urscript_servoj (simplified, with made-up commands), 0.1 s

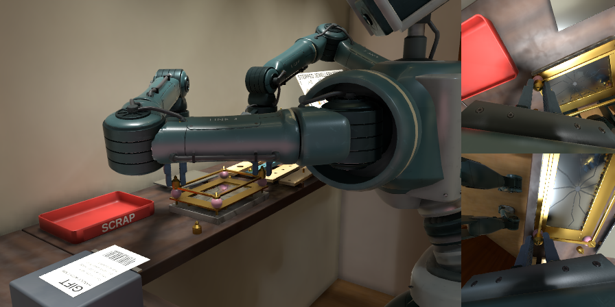R joints 118 11 -107 108 -66 72 156, 347 16 923, 0 0 -100, 92 39 0, 21. L joints 88 45 -77 103 91 -101 -159, 457 193 924, 1 -1 -100, -61 -80 0, 20. Torso joints 299. Base. Camera -194 821 1191, 60 -76 -23, -79 -62 -2
right: servoj([2.0653, 0.1952, -1.8680, 1.8910, -1.1520, 1.2628, 2.7297])
right: rq_move(206)
left: servoj([1.5371, 0.7819, -1.3455, 1.8019, 1.5881, -1.7620, -2.7743])
left: rq_move(210)
set_torso([0.299])
set_base([0.000, 0.000, 0.0000])

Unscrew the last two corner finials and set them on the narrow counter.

right: servoj([2.0433, 0.2023, -1.8451, 1.8917, -1.1720, 1.2848, 2.5556])
right: rq_move(233)
left: servoj([1.5410, 0.7799, -1.3494, 1.8012, 1.5889, -1.7615, -2.5880])
left: rq_move(235)
set_base([0.000, 0.000, -0.0001])
